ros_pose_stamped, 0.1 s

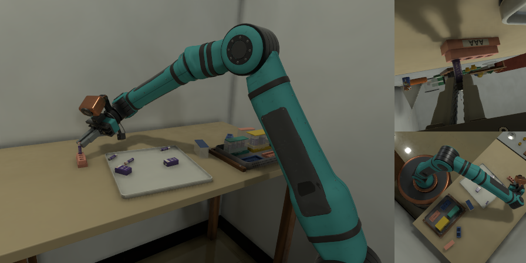R 646 584 58, -54 71 -45, -80 -60 0, 9. Camera -243 541 367, 88 -37 -29, -37 -93 6
pose: {position: {x: 0.6464, y: 0.5843, z: 0.0577}, orientation: {x: -0.762, y: 0.381, z: 0.469, w: 0.233}}
gripper: {position: 0.0090}

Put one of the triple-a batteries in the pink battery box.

pose: {position: {x: 0.6467, y: 0.5843, z: 0.0465}, orientation: {x: -0.762, y: 0.382, z: 0.469, w: 0.233}}
gripper: {position: 0.0000}
